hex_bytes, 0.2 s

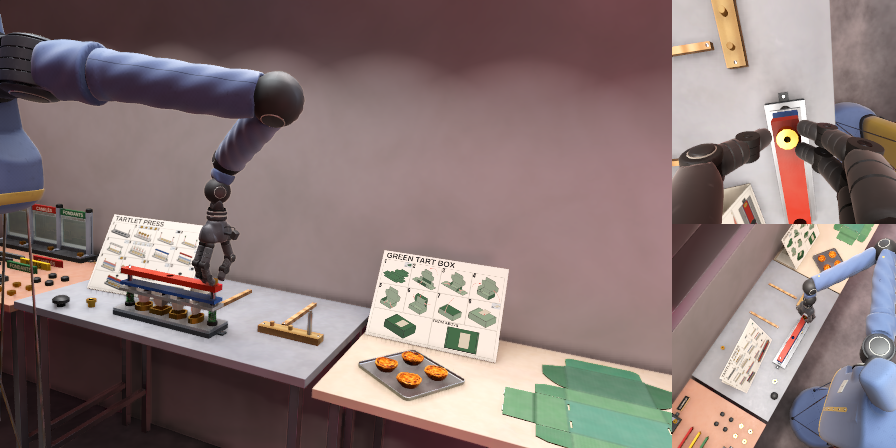R -342 439 1446, 0 100 0, -55 0 -83, 29, tips 0 -27 176, 15 25 178, -15 25 178. Base. Camera 1419, 1 17 99, 100 -7 0

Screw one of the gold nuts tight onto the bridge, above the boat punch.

7F08027F97F97FF383CE7800800800800800800800800800800800800
